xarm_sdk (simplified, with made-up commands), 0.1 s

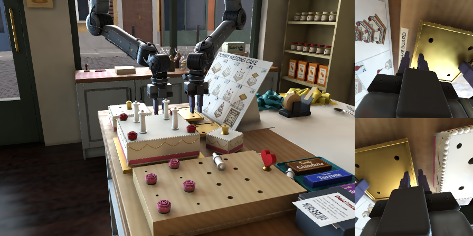R 200 -42 804, 0 0 -100, 21 -98 0, 24. L 168 115 803, 0 0 -100, 21 -98 0, 24. Base. Camera 1390 -99 1182, -94 10 -32, 11 99 0
right.set_servo_cartesian([200.0, -41.7, 803.6, 179.8, 0.1, 12.0])
right.set_gripper_position(216)
left.set_servo_cartesian([167.8, 114.9, 803.4, -179.9, -0.1, 12.0])
left.set_gripper_position(217)
base.move(0.0, 0.0, 0.0)

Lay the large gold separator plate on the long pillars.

right.set_servo_cartesian([200.0, -41.7, 803.8, 179.8, 0.1, 12.0])
right.set_gripper_position(0)
left.set_servo_cartesian([167.6, 114.9, 803.5, -179.9, -0.1, 12.0])
left.set_gripper_position(0)
base.move(0.2, 0.0, 0.0)
